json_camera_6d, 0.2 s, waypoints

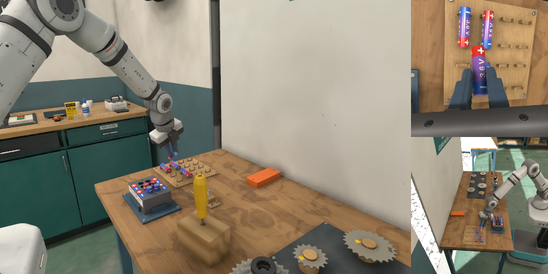R -122 56 935, 11 75 65, 68 -54 50, 17. Camera 446, -3 -95 -31
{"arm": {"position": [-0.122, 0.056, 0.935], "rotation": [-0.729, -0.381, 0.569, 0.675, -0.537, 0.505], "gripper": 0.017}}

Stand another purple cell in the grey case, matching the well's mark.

{"arm": {"position": [-0.144, 0.061, 0.892], "rotation": [-0.819, -0.122, 0.560, 0.514, -0.588, 0.625], "gripper": 0.000}}
